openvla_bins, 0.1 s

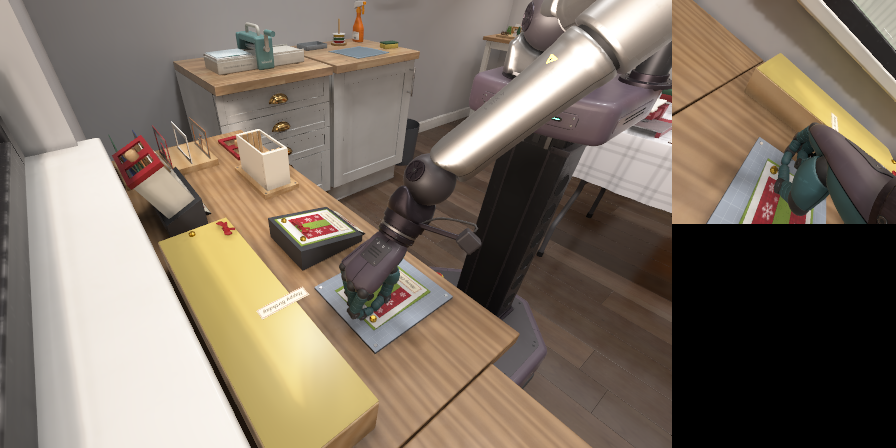R 57 147 571, 0 80 60, -80 36 -48, 0, tips 18 39 106, 19 53 107, 7 45 66, -10 41 59, -22 40 54. Base. Camera 486, 0 -80 -60

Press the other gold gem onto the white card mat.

122 115 121 128 128 128 27 127 126 129 128 129 128 128 127 127 128 128 128 127 129 127 128 128 128
